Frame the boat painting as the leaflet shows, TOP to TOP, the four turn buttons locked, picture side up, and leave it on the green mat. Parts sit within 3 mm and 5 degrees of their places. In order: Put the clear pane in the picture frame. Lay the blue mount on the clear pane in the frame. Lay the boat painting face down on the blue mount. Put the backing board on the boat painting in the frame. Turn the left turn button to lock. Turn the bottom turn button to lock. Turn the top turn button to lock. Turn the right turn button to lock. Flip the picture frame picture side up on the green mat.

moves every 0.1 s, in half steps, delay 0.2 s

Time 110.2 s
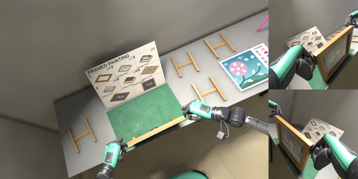C566 R526702302450587496429462559000t521544580i518545623m506543574r490540566l478539560e636678246 L455703269534587536500538408000t521456580i517454624m506456574r490460567l478462560e407685154

R443524585i498514504 L468526594i498489503
R445536583i498510503 L470538592
R447546579i499508502 L474548590
R450556570i499507502 L477560583
R453564566i498512503 L478568575
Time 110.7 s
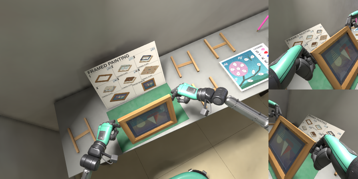C566 R515708326451587495428463559000t521544580i517549625m506543574r490540566l478539560e617686260 L444708292534587536500538407000t521456580i517452625m506456574r490460567l478462560e411694173

R456566557i499508503e420528523 L483572566i499491502
R459568547i498510503 L488572558i499492502
R466568536502500502500 L493574545i499492502
R473574525i499508503 L498576534i498491503
R478572515i500502501 L503572524
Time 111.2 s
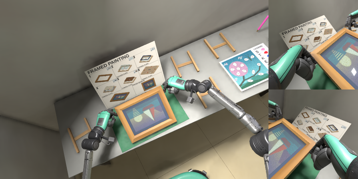C566 R507725343451587495429462559000t521544580i517547624m506543574r490540566l478539560e598693265 L436726309534587536500538408000t521456580i517452624m506456574r490460567l478462560e420701187

R480566504i500501500 L508564517i499493502
R484554498i499503501 L511554509i499494501
R487544493i499504502 L512544503
R489524491 L512524501i499495502
R489506491i499503501 Li499497502
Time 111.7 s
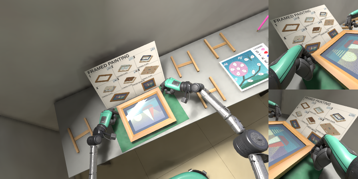C566 R505743347451587496429462559000t521544580i518543622m506543574r490540566l478539560e588700264 L434743314534587536500538408000t521456580i517451624m506456574r490460567l478462560e426707191

Li500498501
L512506503i500499500
R493502493i500503501 L508504501i500499500
R512498499 L493500491i500499500e491494493
R533486504 L475488477i500499500
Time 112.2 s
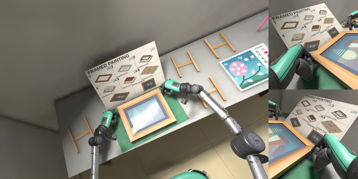C566 R505744347450587497429462559000t521544580i518542621m506543574r490540566l478539560e587700264 L434745314534586537500539408000t521456580i517452624m506456574r490460567l478462560e426708191

R548454497502502500500i500500501e562482499 L468456463500498502500i501504499
R552424478504506498500i499501501 L478424450500496504500i500503500
R563424457507514493500i499502501 L482420432499490510500
R576440443513522488500 L478436414500484516500i500499500
R581454436515526486500i500502501 L475450406500480520500
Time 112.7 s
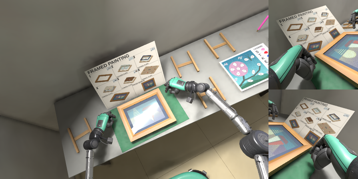C566 R514734345451587499430462560000t521544580i518546624m506543574r490540566l478539560e606695262 L429735306532587537501539408000t521456580i517453624m506456574r490460567l478462560e417701179

R581456434515526486500 L473454406500480522500
R581458436515528488500 L471458407500478522500
R581458436517528486500 L471456407500478522500
R579458437517528486500 L471456405500478522500i499498501
R576460443517526486500 L472458411500480522500
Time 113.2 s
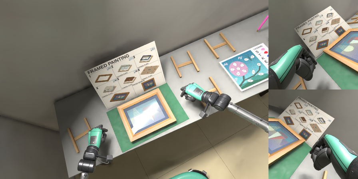C566 R536723330464591522441460570000t521544580i518547624m506543574r490540566l478539560e634681247 L422723282508591542510541409000t521456580i518455624m506456574r490460567l478462560e408689154

R548474464509518491500 L482474444500486514500
R519490488504508496500 L492490479
hold
hold
hold
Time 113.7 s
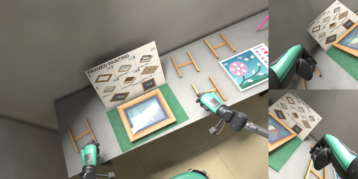C566 R549716321476590536449457575000t521544580i518547624m506543574r490540566l478539560e643675237 L417716267492590542516543411000t521456580i517453624m506456574r490460567l478462560e407680142

hold
R502496498 L500496498
R502496500
hold
L500498498
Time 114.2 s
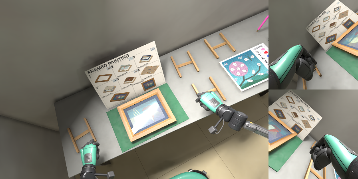C566 R549716321476590535449457575000t521544580i518547624m506543574r490540566l478539560e643675237 L417716267492591542516542411000t521456580i517453624m506456574r490460567l478462560e407679142

L500498498
hold
hold
hold
hold
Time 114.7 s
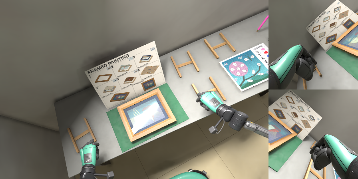C566 R549716321476590535449457575000t521544580i518547624m506543574r490540566l478539560e643675237 L417715267492591542516542411000t521456580i517453624m506456574r490460567l478462560e407679142

hold
hold
hold
hold
hold
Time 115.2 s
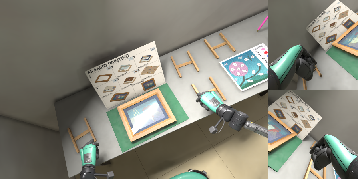C566 R549716321476591535449457575000t521544580i518547624m506543574r490540566l478539560e643675237 L417716267492591542516542411000t521456580i517453624m506456574r490460567l478462560e407679142

done
